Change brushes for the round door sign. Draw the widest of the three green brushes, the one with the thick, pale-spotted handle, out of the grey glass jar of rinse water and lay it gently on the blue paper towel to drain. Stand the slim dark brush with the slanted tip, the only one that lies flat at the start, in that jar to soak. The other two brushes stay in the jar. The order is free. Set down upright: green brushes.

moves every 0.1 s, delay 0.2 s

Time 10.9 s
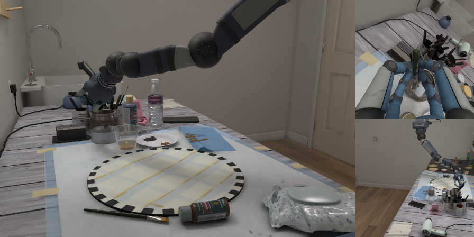C514 R424552514447557563584525549018t500484646i518501646m501519646r483499646e517506455

Rm498497499
hold
hold
hold
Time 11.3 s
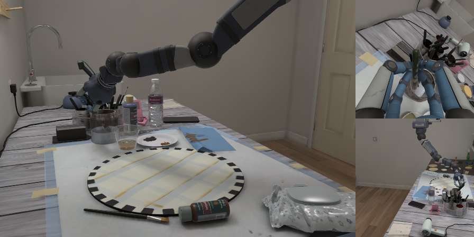C514 R424552514447557563584525549019t500484646i518501646m501519646r483499646e517506455

R499500501
hold
hold
hold
R498495499i495498498m498495498r504503499
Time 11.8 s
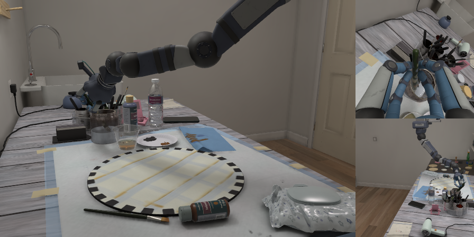C514 R424552514447557563584525549019t500484646i518501646m501519646r483499646e517506455

R496491498t500503499i494497498r504503498
R494487497r505503498
R493485497i495498498m498494498
R491480497m498494497
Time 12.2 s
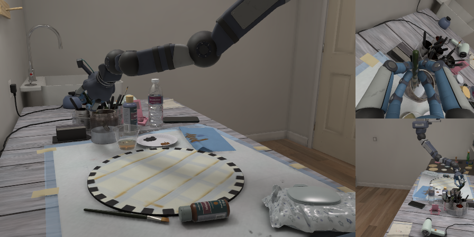C514 R422550513447557563584525549018t500484646i517500646m501518646r483500646e515505455

R488476496
R488476496
R489479496
R494488498
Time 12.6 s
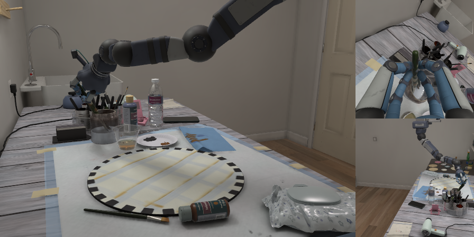C514 R418541512446557563584525549017t500484646i517500646m501517646r483500646e511500454

Rm497496499
hold
hold
hold
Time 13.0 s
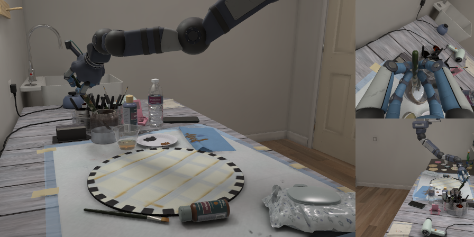C514 R416537511447557563584525549017t500484646i517500646m501518646r483500646e509498453

hold
hold
R500499500
hold
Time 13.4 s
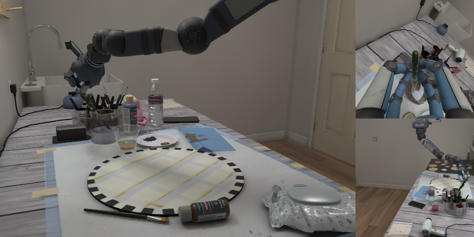C514 R416537511447557563584525549017t500484646i517500646m501518646r483500646e509498453

R500499500t500504498i494497497m497494497r506502497
R500491501i493497497m497493497r507502497
R500481501
R499471501i493497497
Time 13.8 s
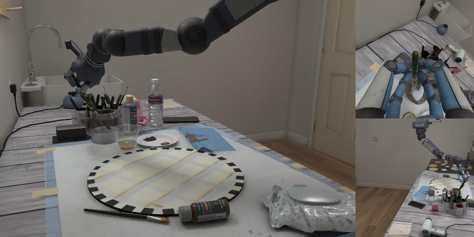C514 R416536511447557563584525549017t500485646i516500646m500517646r483500646e509498453

R500465500m497494497
R506464497502496503500
R514469493504492506500
R525484489507488508500
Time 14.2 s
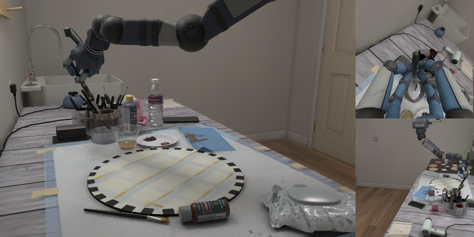C514 R416523511446556562583525550016t500485646i516500646m500517646r483499646e509497453

R530494485510485509500
R537502483512484507500
R540503483514483504500
R541505484515483500500t500504498r507503497
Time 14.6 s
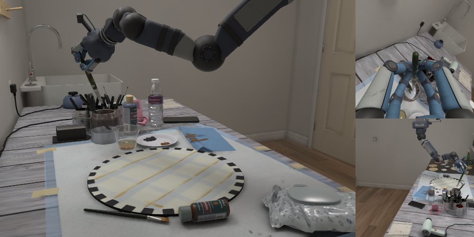C514 R426516506429543556569527567016t500485646i516500646m500517646r483499646e528516452

R543508485516484497500
R544511487517485494500
R545514489517486492500
R544515492517487490500
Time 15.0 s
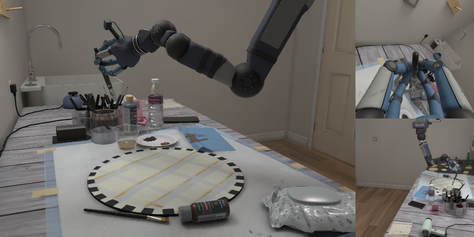C514 R444518499417533546551510585016t500485646i516500646m500517646r483499646e553529452

R544517495516489489500
R544521498516490487500
R543523500515491486500i494496497r507504496
R543525504514492485500
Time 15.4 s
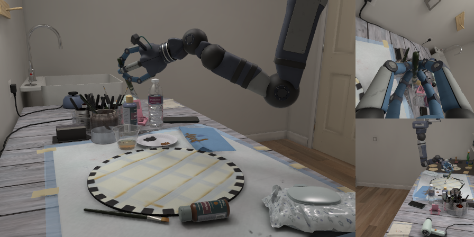C514 R462525496415536539535481592016t500485646i516500646m500517646r483499646e574533450

R542526506514493484500
R542529509513494483500
R541530510512494482500
R540531512511495482500
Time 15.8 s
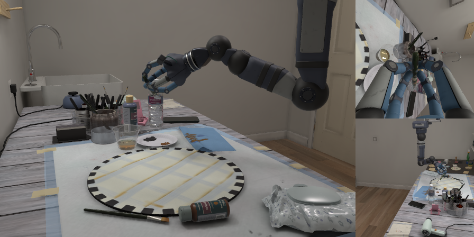C514 R481536497420546538517456588016t500485646i516500646m500517646r484500645e586532443

R539532513509495481500
R538533514508495481500
R538533515507496481500
R538534514505495482500
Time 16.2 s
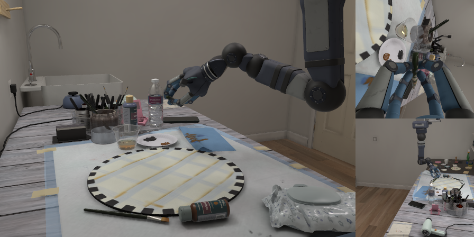C514 R499550502432560541496441581016t500485646i516500646m500517646r484500645e588531435

R537534515503494482500
R534534515502494483500
R531534512500493484500
R525530509499492486500
